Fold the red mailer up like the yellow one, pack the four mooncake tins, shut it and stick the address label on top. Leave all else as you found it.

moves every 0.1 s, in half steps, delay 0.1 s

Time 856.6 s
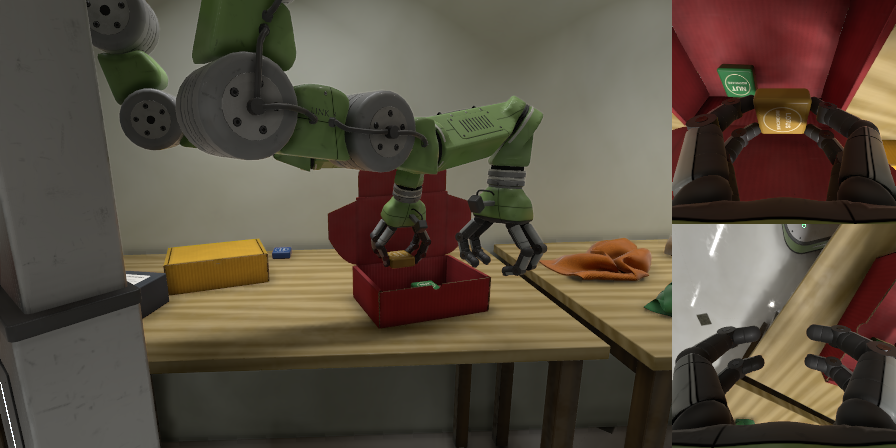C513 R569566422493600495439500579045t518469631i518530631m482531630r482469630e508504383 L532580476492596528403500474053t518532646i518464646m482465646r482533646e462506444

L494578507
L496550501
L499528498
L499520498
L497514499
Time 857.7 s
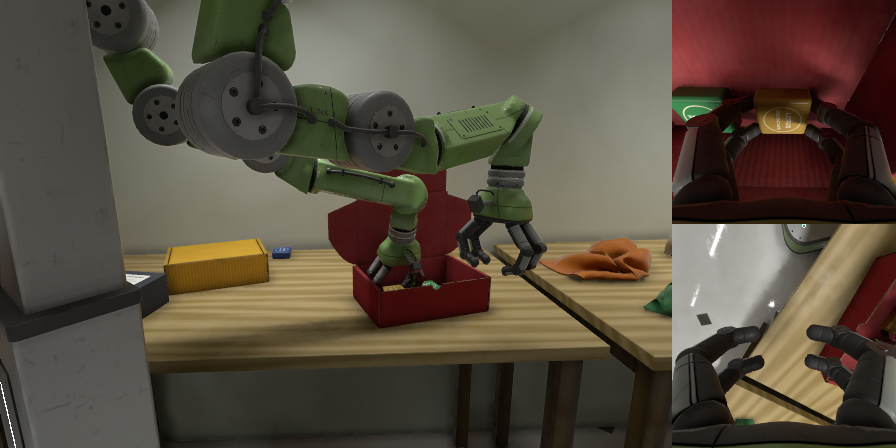C513 R569566422493600495439500579045t518469631i518530631m482531630r482469630e508504383 L531597478493596528403500474054t518533646i518463646m482464646r482534646e465509444

Lt500501500i500498500m500499500r500501500
Lt500502500i500498500m500498500r500502500
Lt500503500i500497500m500498500r500502500
Lt500506500i500494500m500495500r500506500
Li500493500m500497500r500505500
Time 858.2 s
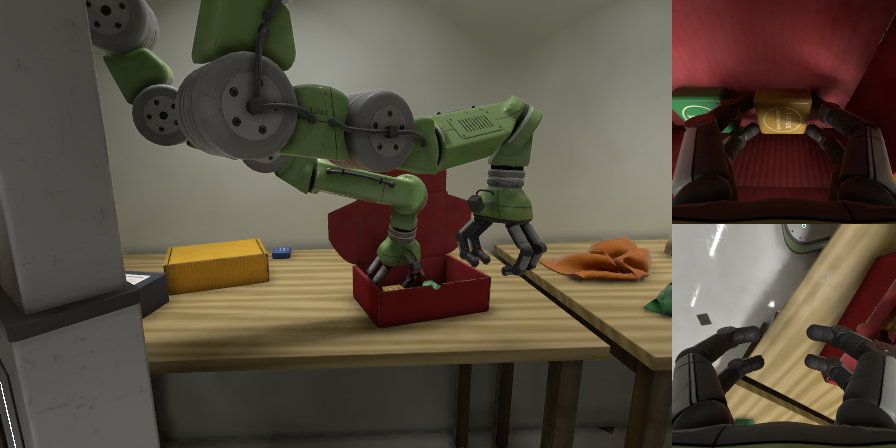C513 R569566422493600495439500579045t518469631i518530631m482531630r482469630e508504383 L531597478493596528403500474060t518537646i518461646m482461647r482537646e465509444

Li500493500
L498500501i500494500
hold
Li500496501
L497474497
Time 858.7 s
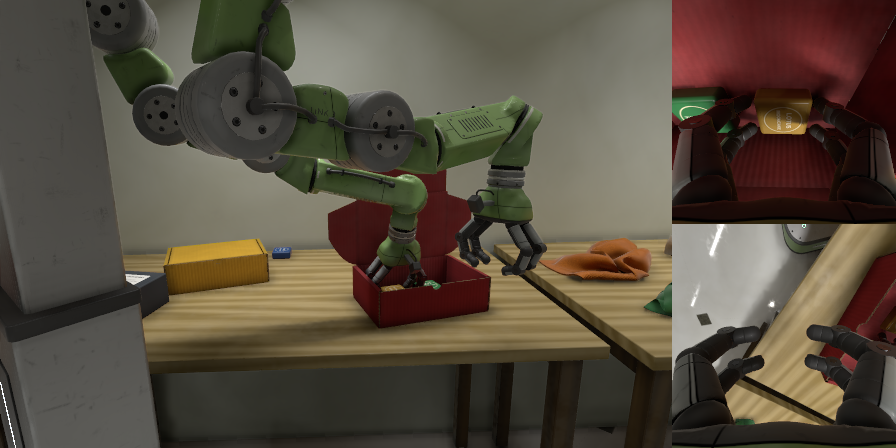C513 R569566422493600495439500579045t518469631i518530631m482531630r482469630e508504383 L531597478493596528403501474069t518541646i518455646m482459646r482541646e465509445

L497430493
L496400489i500503500
L485394484i500506500
L461412477498498501500
L427444469496498501500
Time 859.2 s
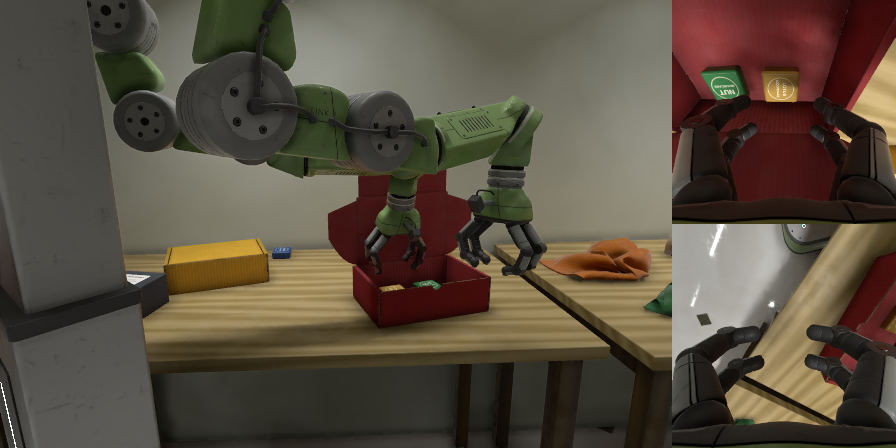C513 R569566422493600495439500579045t518469631i518530631m482531630r482469630e508504383 L528575474494596528403501474068t518541646i518457647m482459646r482541646e456505442

L405472462496498500500
L396490462494498500500
L392496461494496502500e401516479
L394498460494496502500e401524479
L393500469494496500500
